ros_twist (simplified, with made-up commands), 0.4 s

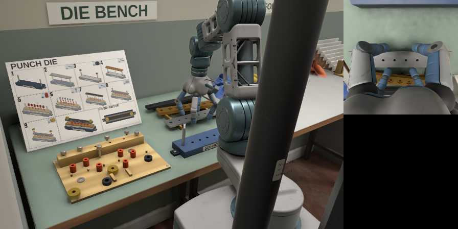R 566 -84 30, 0 0 -100, 58 81 0, 82, tips 0 -51 157, 51 0 158, 0 51 158, -51 0 158. Base. Camera -296 411 514, 81 -37 -44, -40 -92 4

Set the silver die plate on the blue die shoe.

twist: {linear: {x: 0.000, y: 0.000, z: -0.003}, angular: {x: 0.00, y: 0.00, z: 0.00}}
gripper: {position: 0.075}
thumb: {thumb_x: 0.000, thumb_y: 0.012, thumb_z: -0.001}
index: {index_x: -0.013, index_y: 0.000, index_z: 0.000}
middle: {middle_x: 0.000, middle_y: -0.013, middle_z: 0.000}
ring: {ring_x: 0.013, ring_y: 0.000, ring_z: 0.000}
cmd_vel: {linear: {x: 0.000, y: 0.000}, angular: {z: 0.000}}
